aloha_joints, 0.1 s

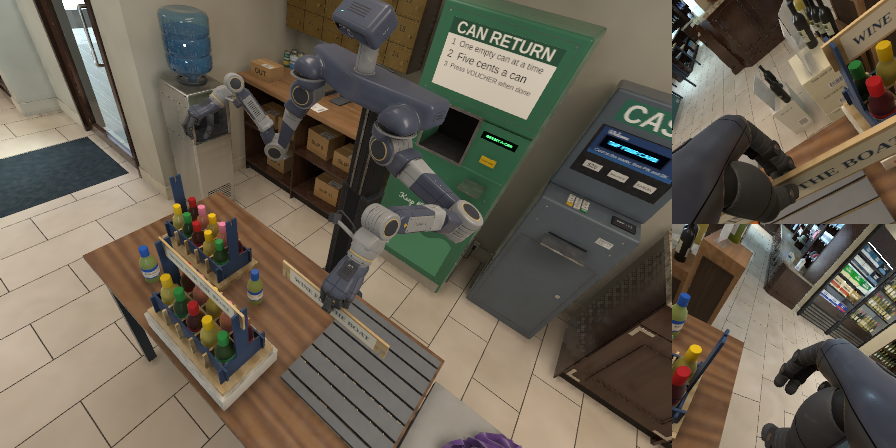R joints 63 27 -16 118 40 -97 -21, 423 -408 346, 24 -1 -97, 97 -3 24, 38, tips 15 20 124, 24 73 125, 7 74 125, -10 40 66, -21 39 60. L joints 88 75 -78 101 62 -69 24, 475 440 338, 2 0 -100, -97 -22 -2, 1, tips 14 -37 124, 22 -52 126, 5 -54 125, -10 -42 56, -22 -42 51. Torso joints 787. Base. Camera 836 722 1013, -56 -49 -67, -75 64 15
[1.529, 1.306, -1.356, 1.764, 1.084, -1.205, 0.421, 0.01, 0.014, -0.037, 0.124, 0.022, -0.052, 0.126, 0.005, -0.054, 0.125, -0.010, -0.042, 0.056, -0.022, -0.042, 0.051, 1.098, 0.465, -0.279, 2.052, 0.700, -1.697, -0.374, 0.40, 0.015, 0.020, 0.124, 0.024, 0.073, 0.125, 0.007, 0.074, 0.125, -0.010, 0.040, 0.066, -0.021, 0.039, 0.060, 0.787, 0.000, 0.000, 0.000]

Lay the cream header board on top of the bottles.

[1.451, 1.301, -1.381, 1.878, 0.986, -1.266, 0.623, 0.00, 0.018, -0.059, 0.116, 0.020, -0.039, 0.120, 0.005, -0.044, 0.121, -0.010, -0.042, 0.056, -0.021, -0.042, 0.051, 1.099, 0.464, -0.279, 2.052, 0.700, -1.696, -0.375, 0.40, 0.015, 0.020, 0.124, 0.024, 0.073, 0.125, 0.007, 0.073, 0.125, -0.010, 0.040, 0.066, -0.021, 0.039, 0.060, 0.787, 0.000, 0.000, 0.000]
